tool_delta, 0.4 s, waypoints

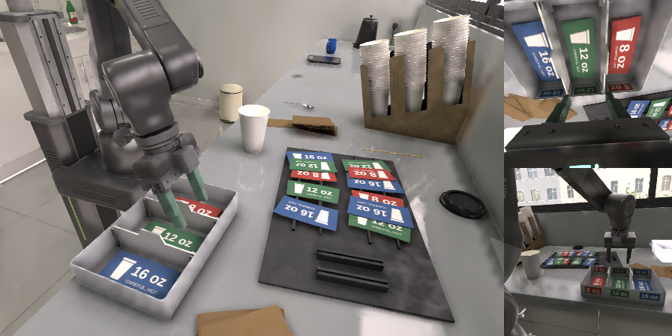R -96 344 389, 30 95 -11, 35 0 94, 66. Base. Camera 448, 2 55 83, 100 -4 0

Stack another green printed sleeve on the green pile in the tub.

R397617531498518494500 B500500500
